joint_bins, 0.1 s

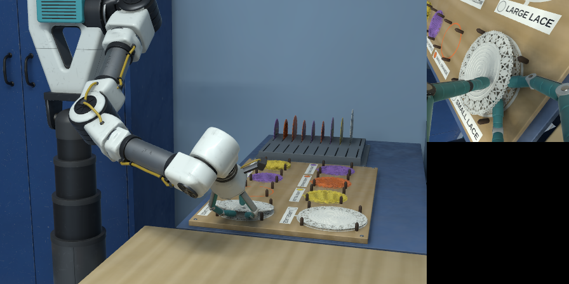R joints -50 -3 100 68 -85 103 -113, -197 -548 817, 74 0 -67, -67 0 -74, 26, tips 0 -19 200, 17 10 200, -16 10 200. Torso joints 386. Base. Camera -1578 -878 1300, 94 27 -22, 28 -96 0

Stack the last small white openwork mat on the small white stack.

127 128 128 126 128 129 127 36 128 128 128 128 128 128 128 128 128 128 128 128 128
